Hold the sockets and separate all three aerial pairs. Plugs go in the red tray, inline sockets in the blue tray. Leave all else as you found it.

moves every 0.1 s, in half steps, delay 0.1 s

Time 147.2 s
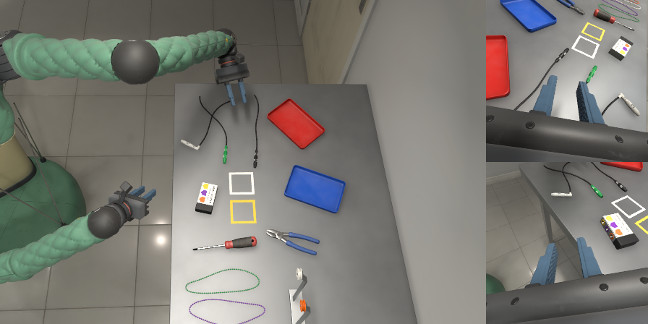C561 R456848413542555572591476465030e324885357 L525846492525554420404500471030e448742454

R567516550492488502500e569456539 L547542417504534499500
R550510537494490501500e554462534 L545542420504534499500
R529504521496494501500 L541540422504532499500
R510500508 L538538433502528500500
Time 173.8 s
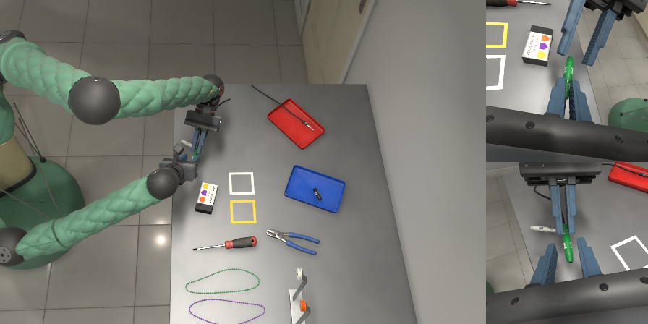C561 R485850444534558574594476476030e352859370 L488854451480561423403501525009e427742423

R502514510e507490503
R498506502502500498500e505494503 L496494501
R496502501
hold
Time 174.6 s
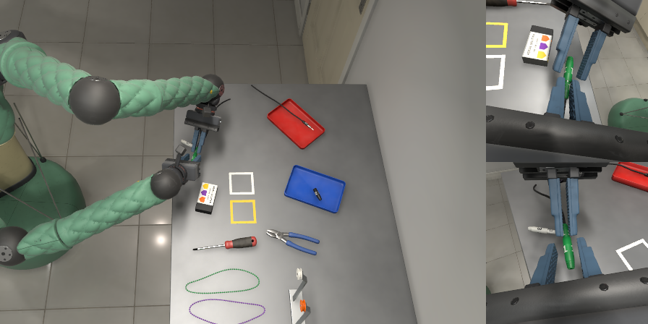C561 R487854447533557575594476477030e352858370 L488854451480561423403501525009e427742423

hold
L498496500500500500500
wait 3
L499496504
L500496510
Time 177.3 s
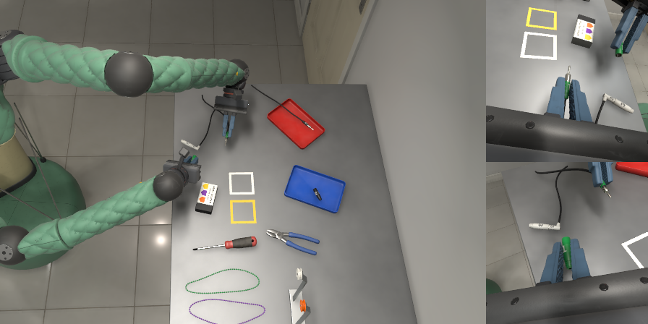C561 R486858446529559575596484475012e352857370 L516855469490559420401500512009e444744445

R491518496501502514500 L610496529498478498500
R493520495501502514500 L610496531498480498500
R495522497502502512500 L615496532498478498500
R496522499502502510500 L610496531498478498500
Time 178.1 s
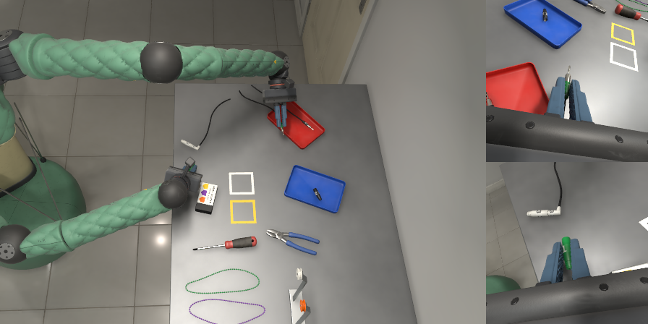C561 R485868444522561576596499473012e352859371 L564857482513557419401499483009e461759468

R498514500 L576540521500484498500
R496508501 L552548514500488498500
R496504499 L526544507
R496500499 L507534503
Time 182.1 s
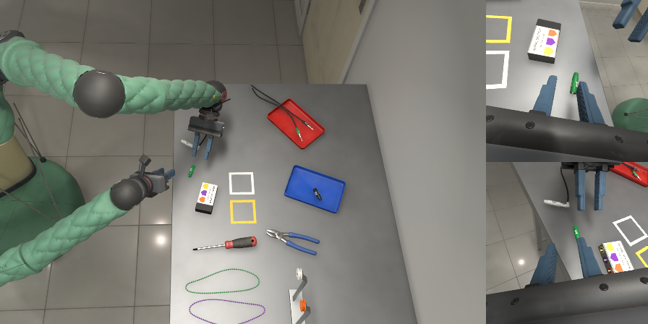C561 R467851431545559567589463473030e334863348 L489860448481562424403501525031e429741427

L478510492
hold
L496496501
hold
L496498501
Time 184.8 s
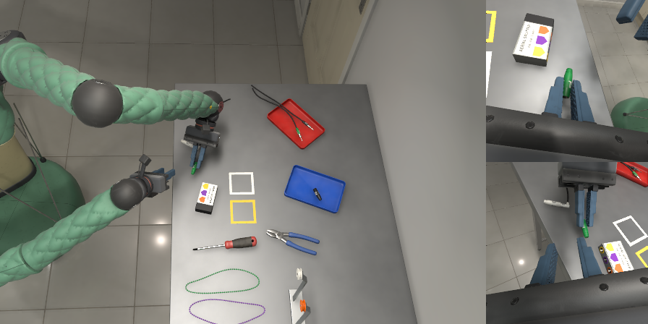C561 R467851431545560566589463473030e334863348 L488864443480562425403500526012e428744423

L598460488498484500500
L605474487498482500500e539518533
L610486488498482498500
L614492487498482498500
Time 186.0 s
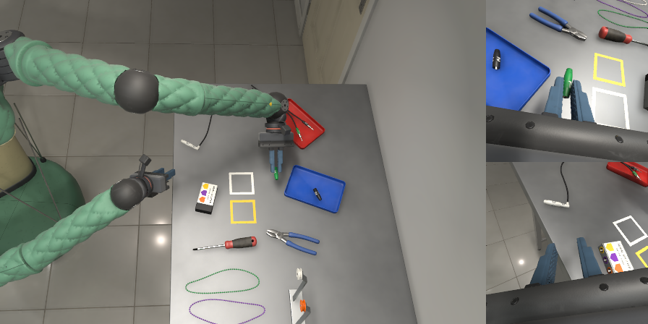C561 R467851431545560566589463473030e333863348 L558855435507559419400500491012e449758443

L594528491498484498500
L578542492498486498500
L552550496498490498500e535600523
L526546499498494498500e522594506
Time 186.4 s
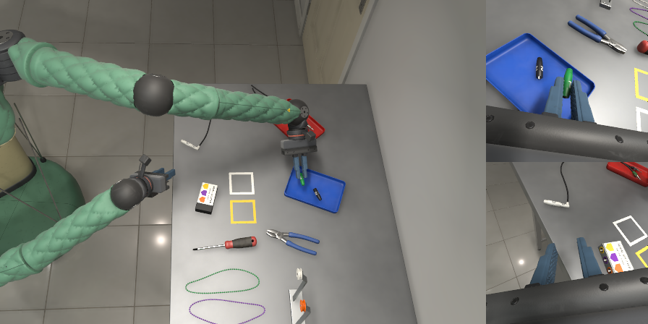C561 R467851431545560566589463473030e333863348 L579862433515558420402500481012e458772450

L508534498500496498500e516576501
L500522498
hold
L496500503500500500512
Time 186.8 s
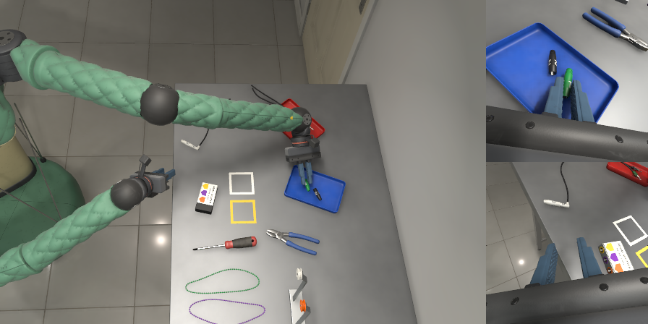C561 R467851431545560566589463473030e333863348 L583870432518557420402500478012e460781450

hold
hold
hold
hold
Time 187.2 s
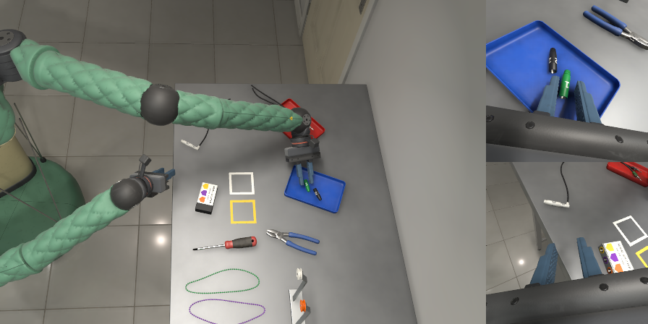C561 R467851431545560566589463473030e333863348 L583870432518557420402500478024e460782450

L496496499
hold
hold
hold
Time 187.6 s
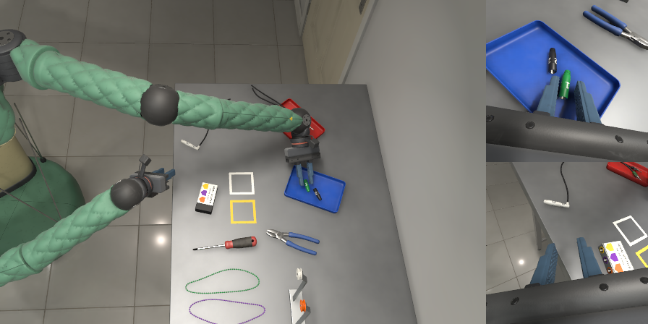C561 R467851431545560566589463473030e333863348 L583870432518557420402500478024e460782450

hold
L496486501
L493474504
L479456506500496500500
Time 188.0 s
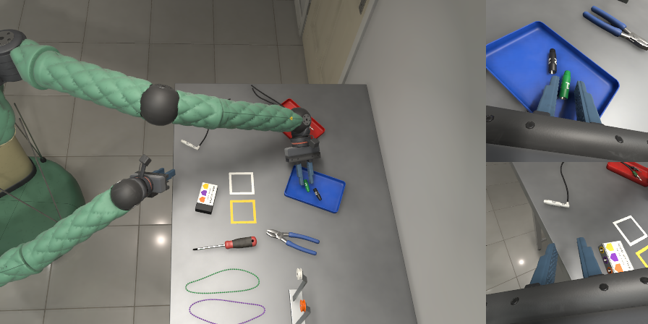C561 R467851431545560566589463473030e333863348 L583869432518557420402500478024e460782450

L462444512500492500500
L439444520502486500500
L420452528502482502506
L409466533502480502500
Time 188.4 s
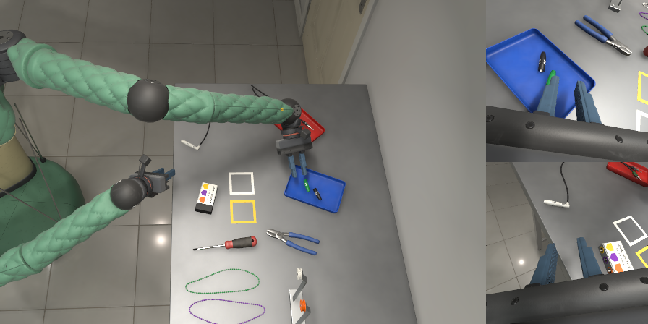C561 R467851431545560566589463473030e333863348 L573859436525558422405500470024e454769444

R498498500 L401482536502478502500
L398494539503478504500
L395498537503478504500e453460460
L393498538502476502500e454462464
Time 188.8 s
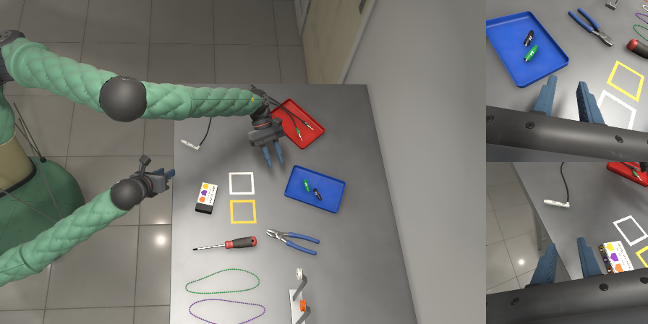C561 R467851431545560567589463473030e333863348 L552856444536559428411500455030e441753433

L392498540502476502500e452468463
L392498540503476504500e454476464
L392498540503476504500e454478464
L392498540503476504500e454482466
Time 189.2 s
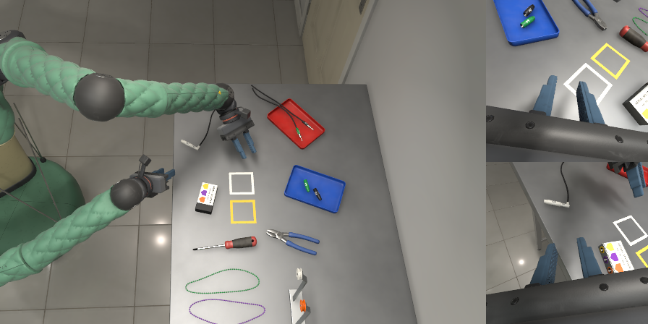C561 R467851431545560566589463473030e333863348 L530856452548560437421500439030e429743426

L392500540502476502500e455484468
L392500540502476502500e457488468
L390498541503476504500e455488468
L392500540503476504500e457492470
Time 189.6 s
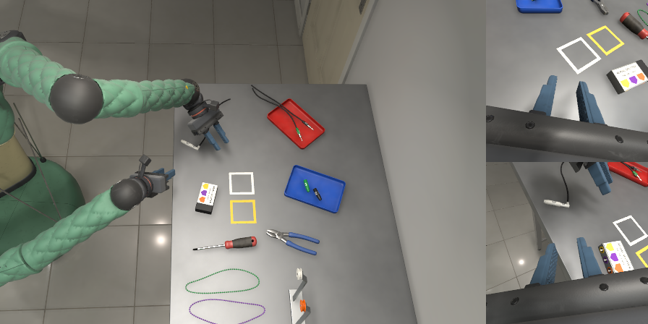C561 R467851431545560566589463473030e334863348 L507856460558562447433500426030e418736419

L394506540502478502500e465502470
L400514539502478502500e474512471
L411520536500480502500e485520475
L430524526500484502500e491524477
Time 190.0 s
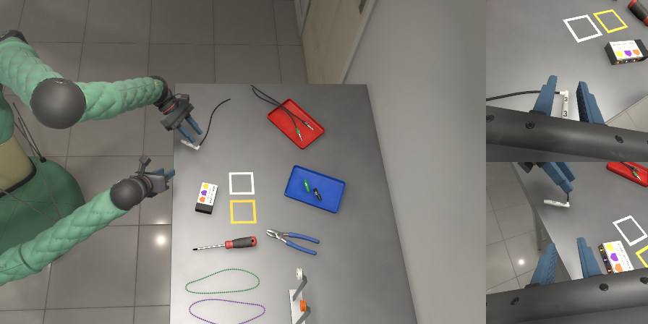C561 R467851431545560566589463473030e334863349 L486859469565563458446500416030e409734414

L453520518500490502500e498524482
L475512509e504520487
L491504504500498500500e502514491
Le501508494
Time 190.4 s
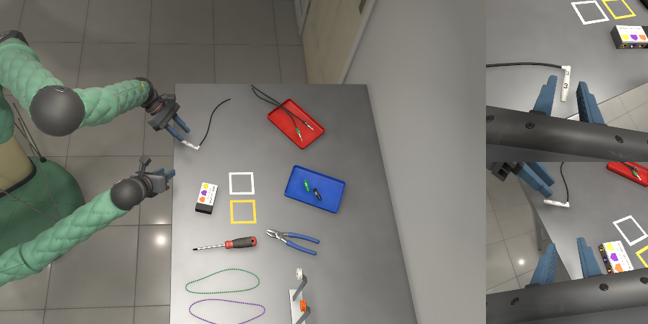C561 R467851431545560566589463473030e334863349 L478863472567564463452500412030e409737411

L498496500
hold
hold
L500504498
L503514495
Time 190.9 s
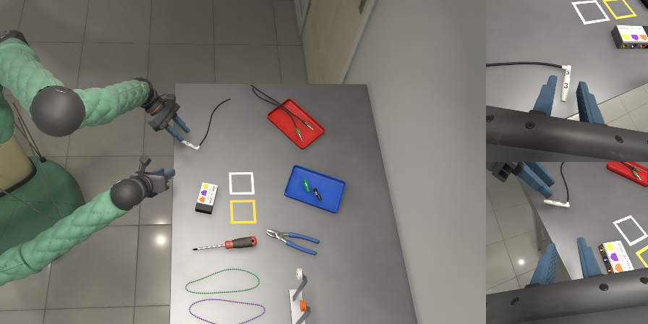C561 R467851431545560566589463473030e334863349 L478863472567564463452500412030e409737411

L509526492500502500500e516532491
L511534494e523538491
L507532496e521536492
L504522497e515530493
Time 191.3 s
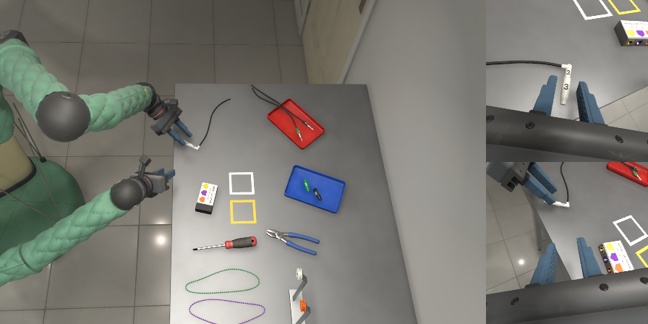C561 R467852431545560566589463473030e334863349 L480868470567564462451500413030e412742410

L500512498e507520493
Le503512493
L496498501
hold
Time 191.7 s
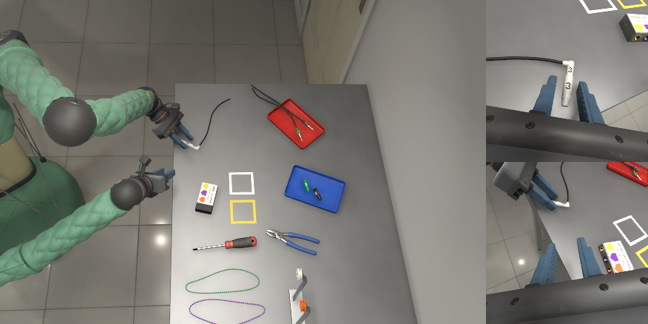C561 R467851431545560566589463473030e334863349 L481872470567564462451500413030e414746409

hold
L498498500500500500470
hold
hold
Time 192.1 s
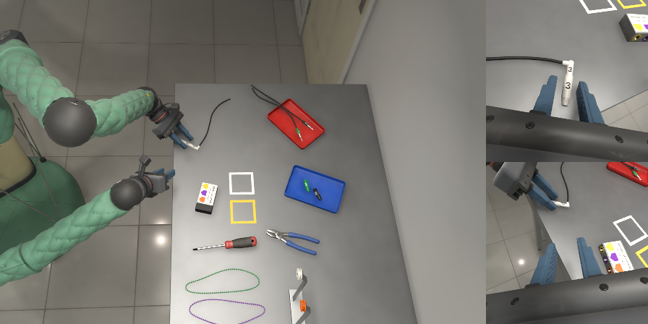C561 R467851431545560566589463473030e334863349 L481872470567564462451500413030e414746409

hold
hold
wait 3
L498490500
L498480498500502500500
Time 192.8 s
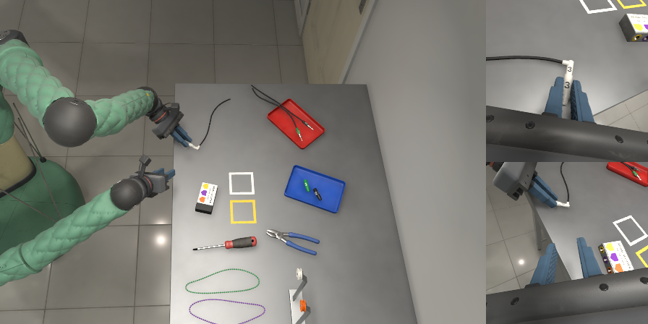C561 R467852431545560566589463473030e334863349 L481872470567564462451500413012e414746409

L499464496500508500500e489478504
L503456493502516500500e490472510
L506456489500526500500e502476518
L507460484500534500500e510484518
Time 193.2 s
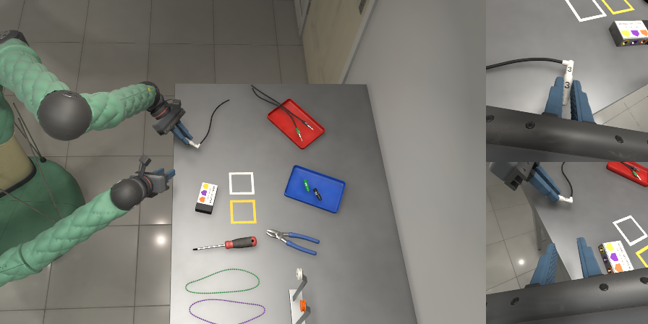C561 R467851431545560566589463473030e334863349 L481866469564564457444500417012e412741411

L509462482500538500500e514490518
L509464482500540500500e515496515
L507472484500540500500e519502514
L505478485500538498500e523508514
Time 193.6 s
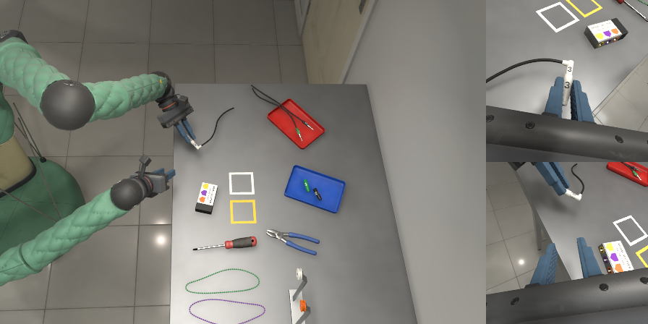C561 R467852431545560566589463473030e334863349 L484858465549565441423500436012e414737415

L503484485498538498500e527514513
L503488485498540500500e529520511
R501496504 L504492487500540500500e528522509
R504494507 L504492487500538500500
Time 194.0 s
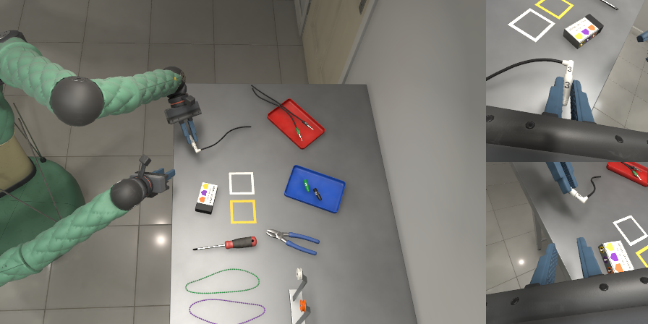C561 R467852431545560566589463473030e334863348 L485856461530564430408500460012e418738419

R512492518 L504492487500538500500
R522490526e529496531 L502492489500540500500
R531486534e538492539 L502492491500540500500
R537486540 L502492491500540500500
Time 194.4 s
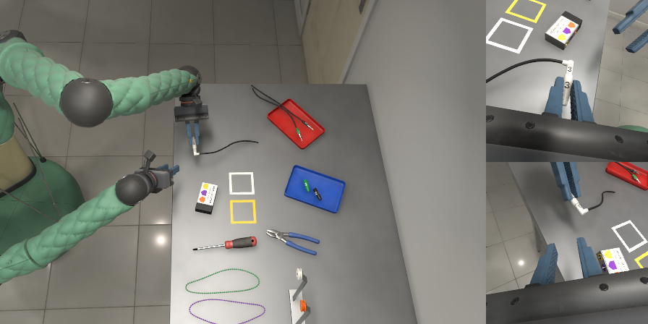C561 R471850435545560567589463473030e337862352 L486855459509564424401500488012e423741420

R540486545 L502492489500540500500
R537486542 L502492489500538500500
R532486538 L502492491500534498500e520520506
R527488531 L501492494498528498500e521500522
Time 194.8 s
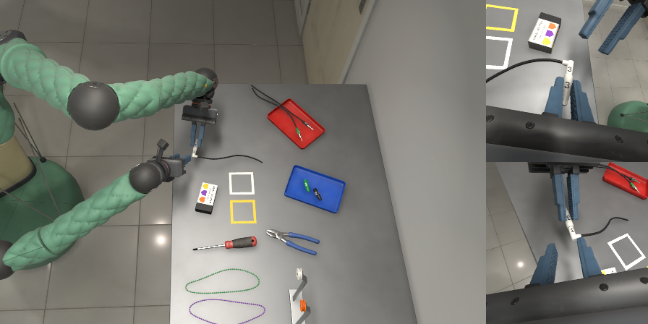C561 R480848444545560567589463473030e345858359 L487854457487565425401500517012e426745421

R517490521 L499492496498518500500e518486527
R506492511 L498494498500510500500e515488524
R500494502 Le511500512
L498496498
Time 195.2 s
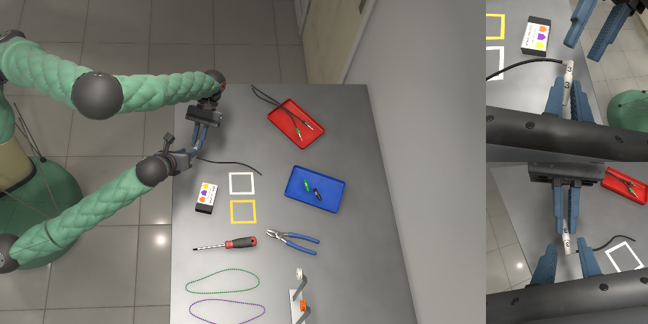C561 R483847448545560566589463473030e349856363 L488854456478564426404500529012e428741425

R498498500
hold
hold
hold
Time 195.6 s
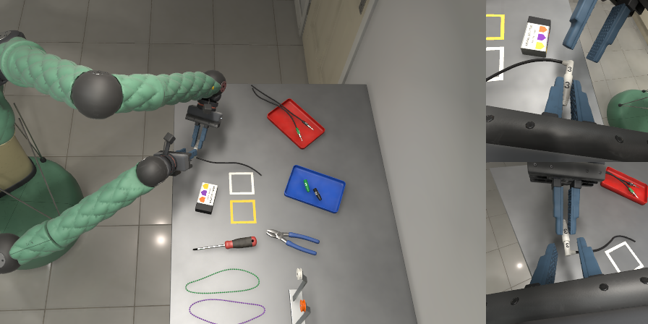C561 R484847448545560566589463473030e349856364 L488854456478564427404500529012e428740426

R499500506
R504506509502500500500
R507514517504500497500
R510520520505500497500
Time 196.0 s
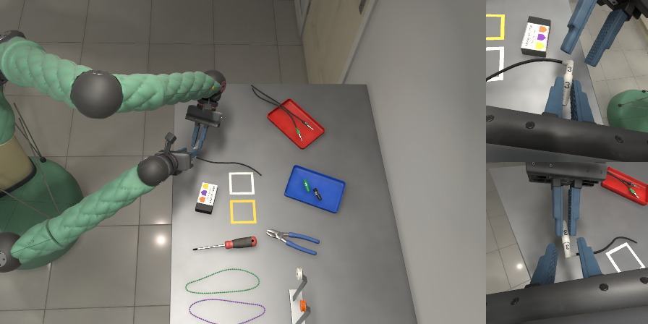C561 R484849449545559567589463473030e350856365 L488854456478564427404500529012e428740426

R507520517
R504516509
R501510504
hold
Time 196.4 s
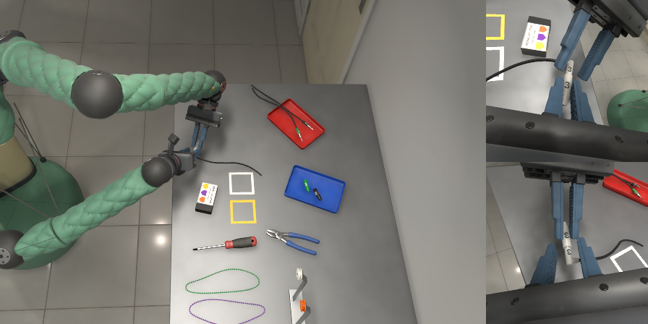C561 R486853452546557568588462472030e350859368 L488854456478564427404500529012e428740426

hold
R496496501500502500470
hold
hold
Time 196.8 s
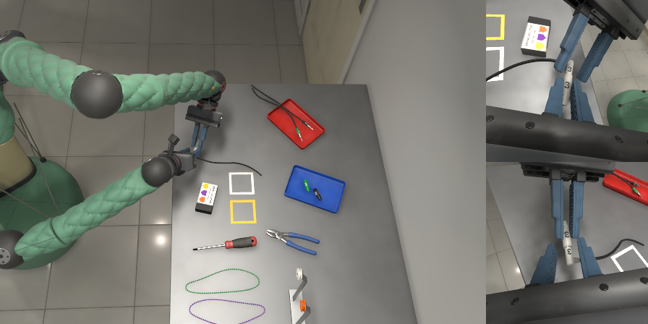C561 R486854452546557568588463471022e350860368 L488854456478564427404500529012e428740426

hold
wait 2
R495496497
R494498491
R492498479
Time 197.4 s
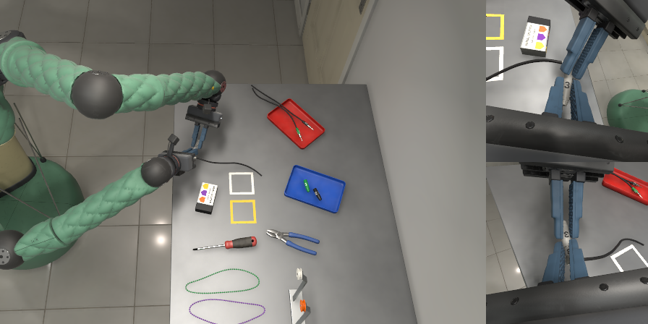C561 R486854452546557568588462471009e350860368 L488854456478564427404500529012e428741426

R488498470 L499494504
R486498460500500500500
R485498456 L500494510
R486498460
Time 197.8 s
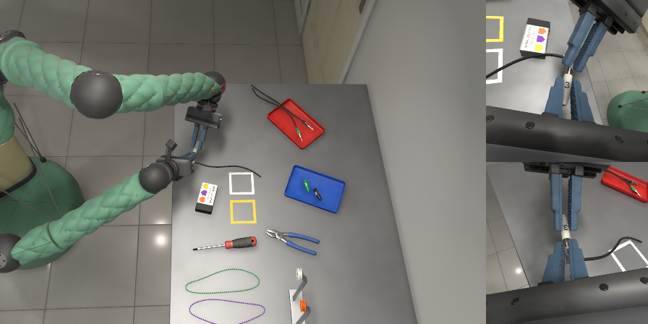C561 R485854447546556569588462471009e348861365 L488854455478564426404500529012e428740426

R488496472
R491496487
R495496495
hold
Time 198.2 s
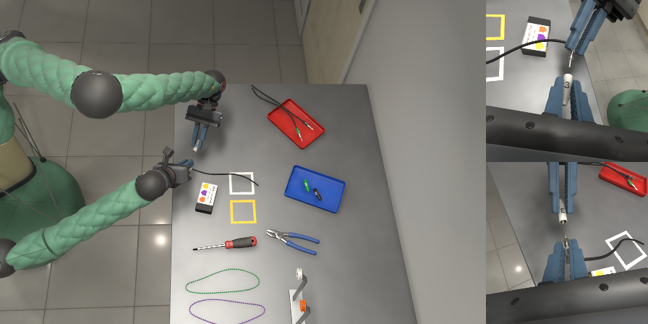C561 R483854442546557568588462471009e345861361 L488854456478564427404500529012e428740426

hold
hold
R496496501500500502500 L511496496500496500500
R496498501 L529498492500492500500
R498500502501500504500 L554500485498486500500
